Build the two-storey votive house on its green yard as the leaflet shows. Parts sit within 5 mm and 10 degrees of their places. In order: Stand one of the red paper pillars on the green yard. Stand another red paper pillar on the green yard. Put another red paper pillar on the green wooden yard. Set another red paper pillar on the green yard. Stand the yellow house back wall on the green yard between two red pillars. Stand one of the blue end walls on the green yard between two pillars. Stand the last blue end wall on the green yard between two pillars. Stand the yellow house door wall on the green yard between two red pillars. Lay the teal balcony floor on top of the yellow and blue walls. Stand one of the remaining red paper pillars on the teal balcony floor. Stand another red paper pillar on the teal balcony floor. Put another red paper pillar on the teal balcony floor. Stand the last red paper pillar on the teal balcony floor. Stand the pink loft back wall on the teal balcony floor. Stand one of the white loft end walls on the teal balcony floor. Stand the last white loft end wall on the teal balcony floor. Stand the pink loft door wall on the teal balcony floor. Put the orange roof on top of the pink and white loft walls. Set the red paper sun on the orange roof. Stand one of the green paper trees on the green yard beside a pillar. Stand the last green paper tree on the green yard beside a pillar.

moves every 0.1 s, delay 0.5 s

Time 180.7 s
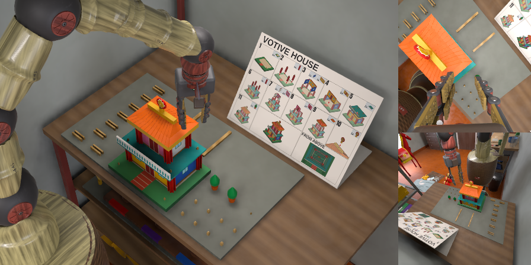C548 R498792523498599514599501512042e435659462

R502548497501503499500
R499539499
R498526499
R498516500
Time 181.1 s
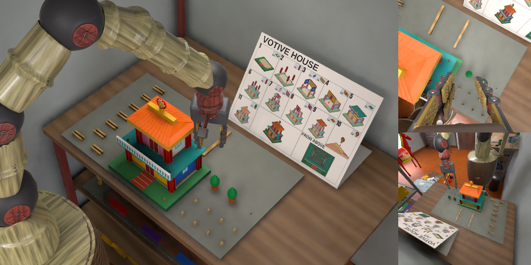C548 R509808516504598520597501477042e445665463

R498507500
hold
hold
hold
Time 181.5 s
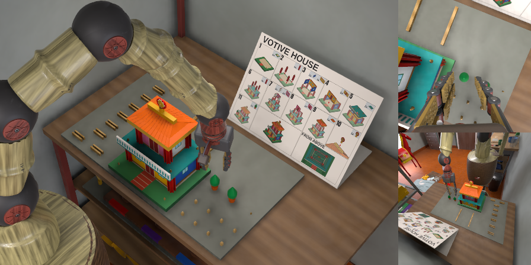C548 R512828515506598521595501470042e455676468

hold
R499499500
R498499501
hold
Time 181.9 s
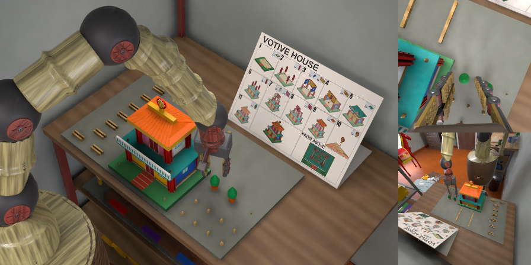C548 R511833515507598521595500470042e457679469

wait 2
R499505499
R499513499
R499522499
R500526500
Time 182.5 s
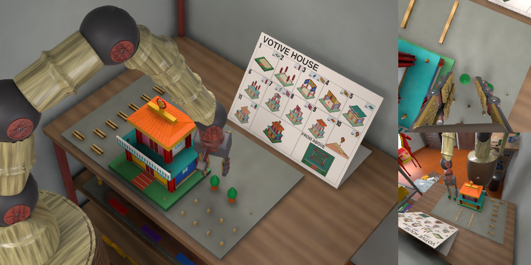C548 R511833515507598521596500470042e457679469

R499522499
R499513499500500499483
R499506499500500499500
R499503499
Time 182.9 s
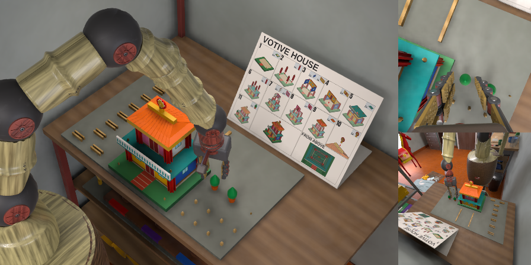C548 R511839515506598521596500470042e459683471

hold
hold
hold
hold
